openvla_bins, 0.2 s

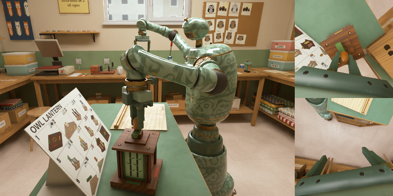R -43 -399 1491, -1 95 30, -88 14 -46, 110. L -34 86 596, 0 95 31, 60 24 -76, 26. Base. Camera 481, 0 -95 -31

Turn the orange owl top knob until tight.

128 128 128 128 128 128 255 128 128 128 128 151 136 0 128 128 128
